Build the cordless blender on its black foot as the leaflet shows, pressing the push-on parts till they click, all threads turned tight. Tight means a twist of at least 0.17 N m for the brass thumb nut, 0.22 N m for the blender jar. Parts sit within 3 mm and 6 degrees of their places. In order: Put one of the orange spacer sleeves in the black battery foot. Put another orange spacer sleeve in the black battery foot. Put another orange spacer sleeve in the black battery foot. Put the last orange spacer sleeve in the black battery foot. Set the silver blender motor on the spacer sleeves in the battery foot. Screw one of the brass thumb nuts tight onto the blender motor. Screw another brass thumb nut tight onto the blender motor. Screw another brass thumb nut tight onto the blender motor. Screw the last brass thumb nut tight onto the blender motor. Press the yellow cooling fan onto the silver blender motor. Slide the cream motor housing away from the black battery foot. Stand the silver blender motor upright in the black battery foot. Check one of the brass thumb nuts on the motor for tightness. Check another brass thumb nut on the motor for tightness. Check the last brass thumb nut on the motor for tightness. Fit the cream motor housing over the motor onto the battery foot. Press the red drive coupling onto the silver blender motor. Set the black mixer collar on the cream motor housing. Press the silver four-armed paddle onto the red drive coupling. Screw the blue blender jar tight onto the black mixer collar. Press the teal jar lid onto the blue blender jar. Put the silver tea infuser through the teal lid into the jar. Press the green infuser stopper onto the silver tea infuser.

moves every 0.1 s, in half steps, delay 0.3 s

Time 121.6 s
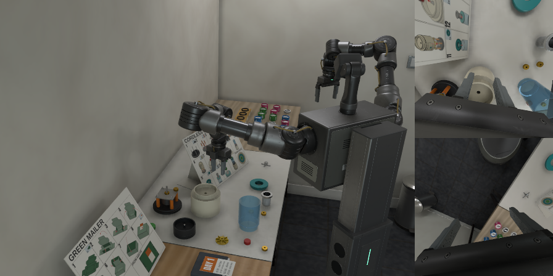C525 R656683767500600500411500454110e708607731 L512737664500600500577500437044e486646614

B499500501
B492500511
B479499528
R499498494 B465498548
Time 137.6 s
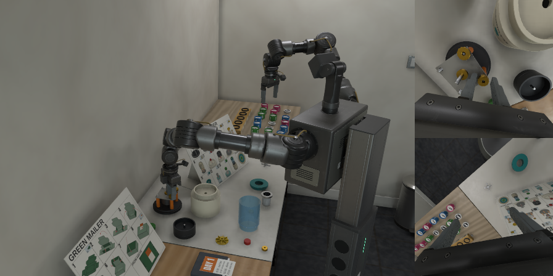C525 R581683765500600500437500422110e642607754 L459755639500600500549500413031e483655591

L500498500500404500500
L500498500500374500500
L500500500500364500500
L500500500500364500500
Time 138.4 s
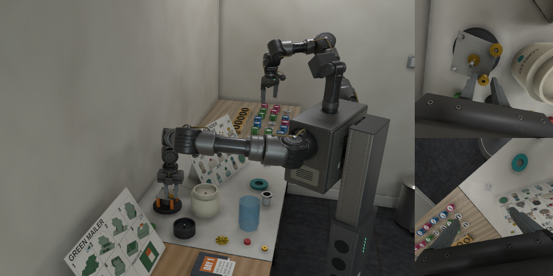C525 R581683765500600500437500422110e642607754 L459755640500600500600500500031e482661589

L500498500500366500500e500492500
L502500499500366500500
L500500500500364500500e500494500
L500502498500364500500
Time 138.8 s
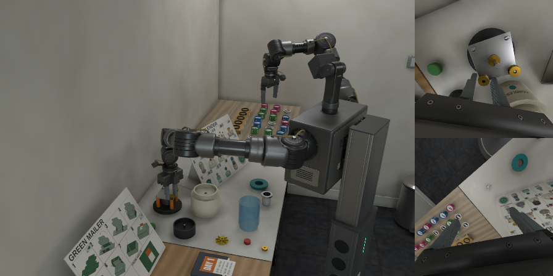C525 R581683765500600500437500422110e642607754 L459755640500600500563500578031e482663588

L500498502500364500500e500494500
L500500500500364500500
L500498502500366500500e501494504
L500500498500364500500
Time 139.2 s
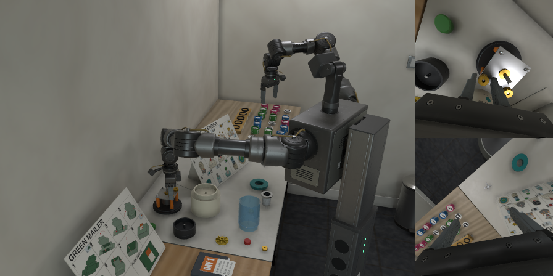C525 R581683765500600500437500422110e642607754 L459755640500600500479500598031e482663588

L500498500500364500500e500492500
L500502498500364500500
L500500500500366500500e501492504
L502500499500364498500
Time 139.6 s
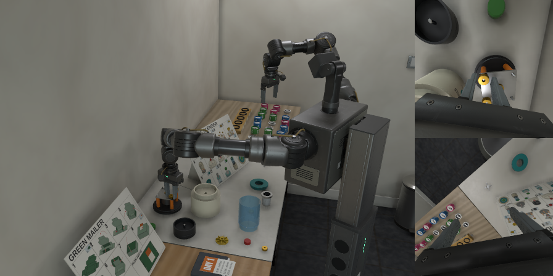C525 R581683765500600500437500422110e642607754 L459755640500600500411499545031e482663588

L500498500500374500469e501494504
L500500498500414500500
L500498502500460500500e502488509
hold
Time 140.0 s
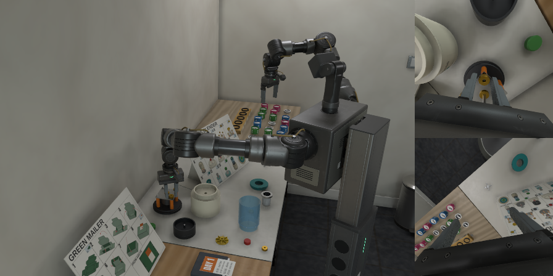C525 R581683765500600500437500422110e642607754 L459755640500600500409500459031e482663588

hold
hold
L502500500500550500500
L502500500500600500500
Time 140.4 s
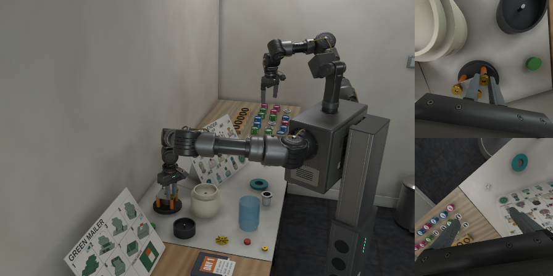C525 R581683765500600500437500422110e642607754 L459755639500600500423500436020e482662588

L502500500500632500500
L502500500500636498500e504472511
L502500500500634500500
L502500500500636500500e502488509
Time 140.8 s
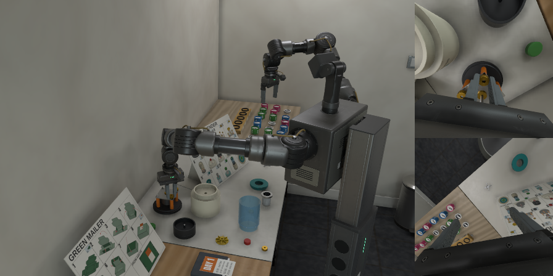C525 R581683765500600500437500422110e642607754 L459755639500600500404500471020e482661588

L502500500500636500500
L501500502500638500500e500502500
L501500502500636500500e500506502
L502500500500636500500
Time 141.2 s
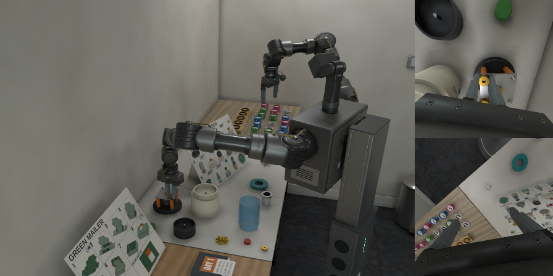C525 R581683765500600500437500422110e642607754 L459755639500600500417500556020e482657590

L502500500500634500500e500500500
L500500500500634500500
L500500500500634500500e500506502
L500500500500634500500
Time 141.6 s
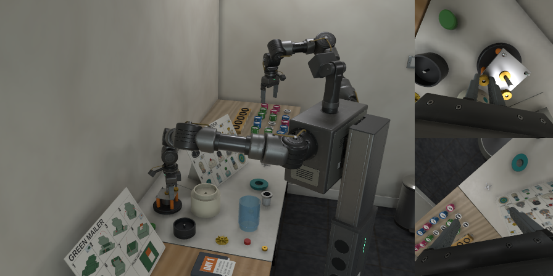C525 R581683765500600500437500422110e642607754 L459755640500600500492500600020e482657590

L500500500500634500500e500506502
L500500500500636500500e500502500
L500500500500636500500
L500500500500634500500e500500500
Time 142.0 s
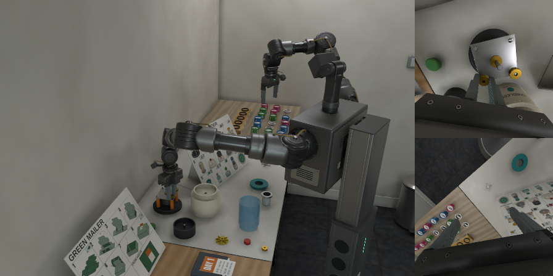C525 R581683765500600500437500422110e642607754 L459755640500600500572500569020e482657590

L500500500500634500500
L500500500500636500500e499506498
L500500500500636500500
L500500500500628500511
